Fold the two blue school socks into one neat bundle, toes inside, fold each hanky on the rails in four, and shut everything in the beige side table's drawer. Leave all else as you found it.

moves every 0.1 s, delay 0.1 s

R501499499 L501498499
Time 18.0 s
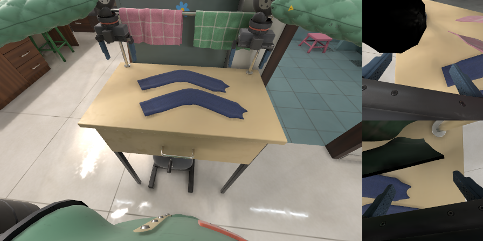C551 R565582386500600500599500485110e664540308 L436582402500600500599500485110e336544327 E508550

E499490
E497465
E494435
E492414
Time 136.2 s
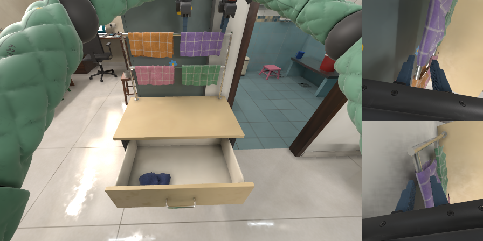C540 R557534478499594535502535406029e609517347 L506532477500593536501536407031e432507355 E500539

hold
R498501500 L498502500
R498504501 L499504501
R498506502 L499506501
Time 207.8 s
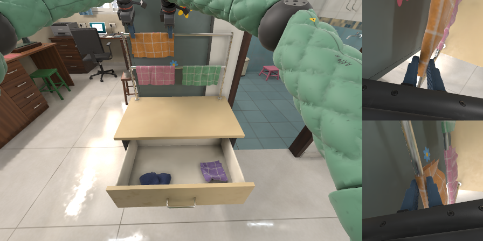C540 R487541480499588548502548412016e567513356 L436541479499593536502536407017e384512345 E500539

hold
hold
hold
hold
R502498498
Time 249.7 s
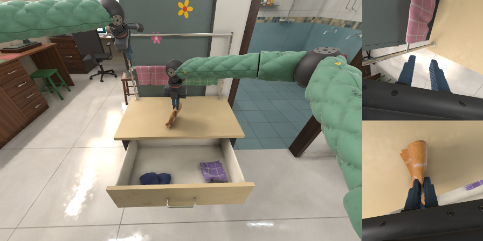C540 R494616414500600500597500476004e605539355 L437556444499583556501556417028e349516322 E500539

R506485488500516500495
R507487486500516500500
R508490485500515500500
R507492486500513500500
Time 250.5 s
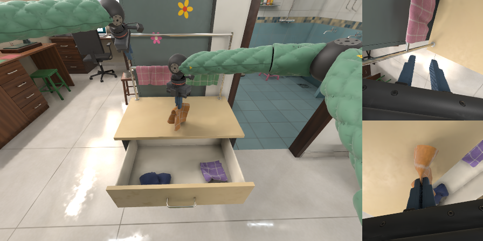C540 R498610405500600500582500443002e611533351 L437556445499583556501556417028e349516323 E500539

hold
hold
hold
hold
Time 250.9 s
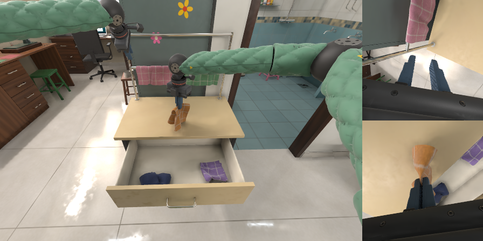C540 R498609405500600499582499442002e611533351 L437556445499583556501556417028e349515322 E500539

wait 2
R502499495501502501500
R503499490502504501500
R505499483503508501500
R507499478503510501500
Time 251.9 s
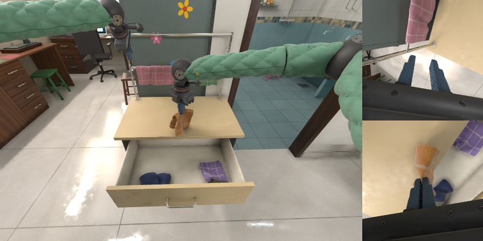C540 R502610392498600507567507426002e621530346 L437556445499583556501556417028e349516323 E500539

R509502474504515502500
R509502476504515502500
R508502478505515501500
R508502480505515502500
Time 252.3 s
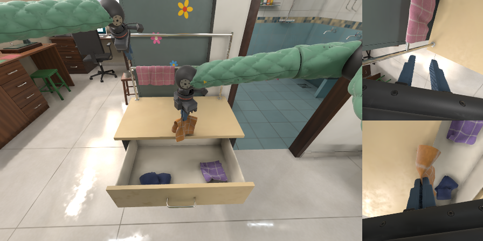C540 R505611382498599515549514414002e626529343 L437556445499583556501556417028e349516323 E500539

R508503482505515502500
R508507484506514503500e507503497
R508513485507514503500
R508519487508513504500
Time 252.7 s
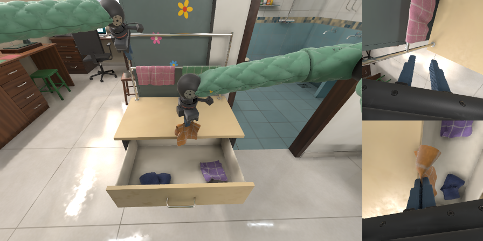C540 R508614375498597523530523407002e629529342 L437556445499583556501556417028e349516323 E500539

R507526488509513504500
R507530490509512504500
R505531493509512504500
R504531496509511504500e499528505
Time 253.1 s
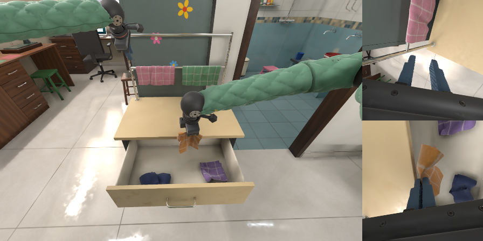C540 R510626371499593535510535407002e631538342 L437556445499583556501556417028e349516323 E500539

R502529500507507503500e497525505
R501529503506503501500e495523506
R501529508505500500500e493520506
R500528510504499500500
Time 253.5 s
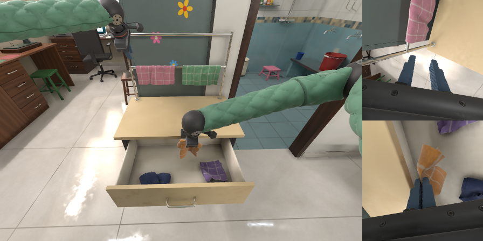C540 R511638372499590544502544410002e629547344 L437556445499583556501556417028e349515323 E500539

R500526512504500501500
R501522512504500501500
R501516510503500500500
R501511507502500500500
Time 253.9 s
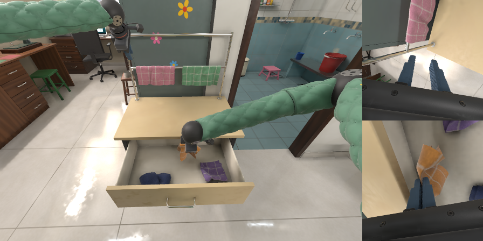C540 R511649377499587549502549413002e628554345 L437556445499583556501556417028e349516323 E500539

R500506502
R500506497
R501508493
R501510491499500500500
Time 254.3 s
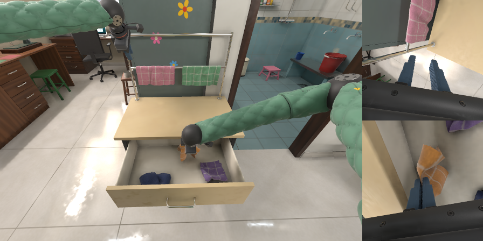C540 R511653378499587550502550413002e627557346 L437556445499583556501556417028e349516323 E500539

R501512489498500500500e496508502
R501514487498500500500e495510502
R501514486498500500500e498512501
R501515485497500500500e497512501
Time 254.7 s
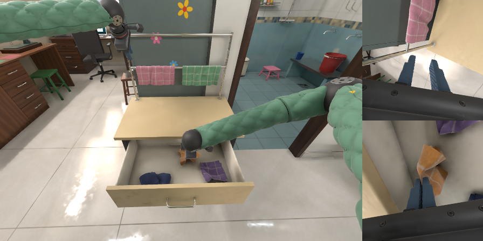C540 R511659373499588548502548412002e627560346 L437556445499583556501556417028e349516323 E500539

R501515485497500500500
R501514484498500500500
R501514484498500500500
R501514485497500501500
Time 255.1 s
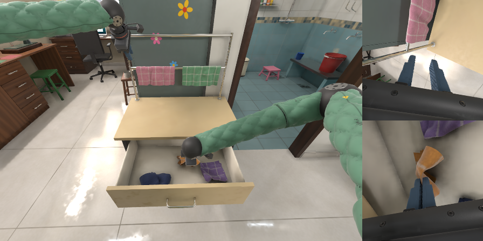C540 R511666367499590544502544410002e626565346 L437557445499583556501556417028e349516323 E500539

R501514485497500501500
R501515485497500500500
R501516485496500500500e494509502
R501516486495501500500e495508502
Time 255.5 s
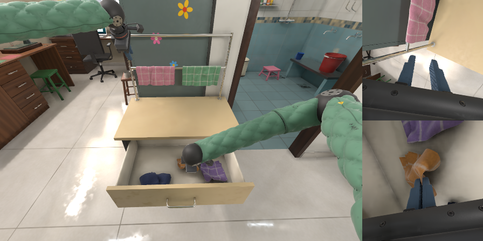C540 R511672361499592540502540408002e625570346 L437557445499583556501556417028e349516323 E500539

R501515487495500500500e497511500
R501515486495500500500
R501514487496500500500
R501512489497500500500
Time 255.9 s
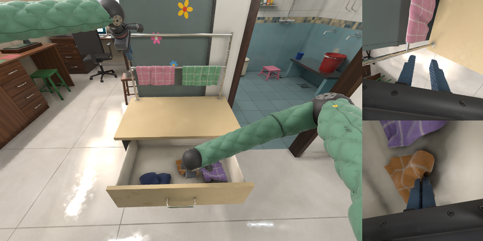C540 R511679356499594533502533406002e625574346 L437556445499583556501556417028e349516323 E500539

R501508492497500500500
R501506494
hold
R501501498
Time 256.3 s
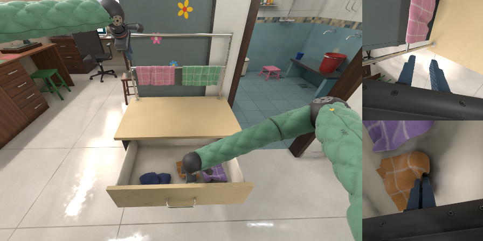C540 R511682353499595531502531405002e625576346 L437556445499583556501556417028e349516323 E500539

hold
hold
R501500498495500500510
R501499497490500500521
R500498496488500500500
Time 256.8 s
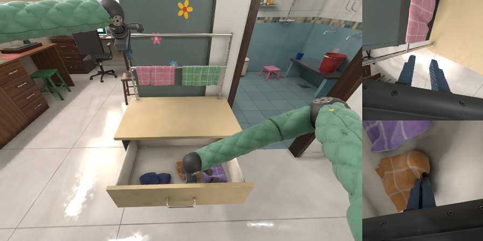C540 R511683353499596527502527404020e625575346 L437556445499583556501556417028e349516323 E500539

R500498494488500500512e496492503
R501498493490500499500e496494503
R501498493492500500512
R501498493494500500500
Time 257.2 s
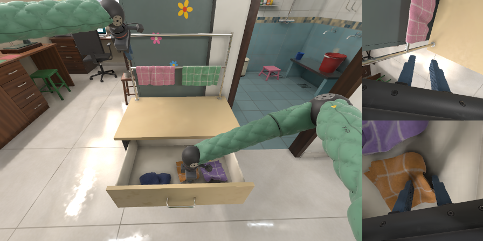C540 R511682350499599511502511401045e625572346 L437556445499583556501556417028e349516323 E500539

R501498493496500500504
R501495495
R501492497499500500500
R501487499
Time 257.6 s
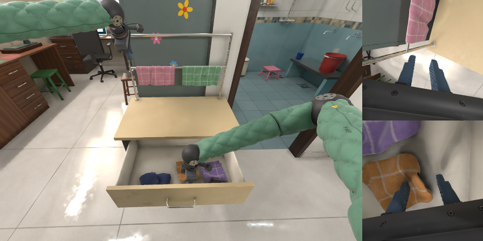C540 R511681348499600506502506400051e625572346 L437556445499583556501556417028e349516323 E500539

R501482500
R500480502
R500479504500500500497
R500475507501500500500e501485501
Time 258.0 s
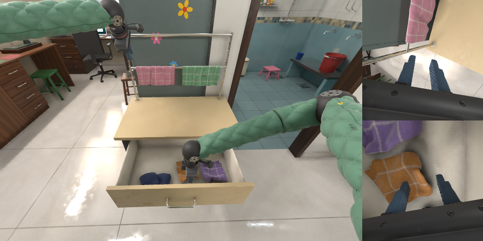C540 R511675349499600506502506400051e626567346 L437556445499583556501556417028e349516323 E500539

R501470509e501479501
R502469508501500500497
R503468508502500500494
R504467508502500500500
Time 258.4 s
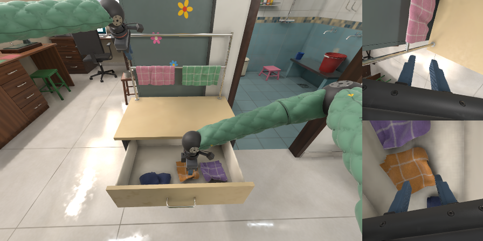C540 R511663353499600507502507400042e629558345 L437556445499583556501556417028e349516323 E500539

R505469508502500500500
R505473507502500500500
R505479505
R503488502
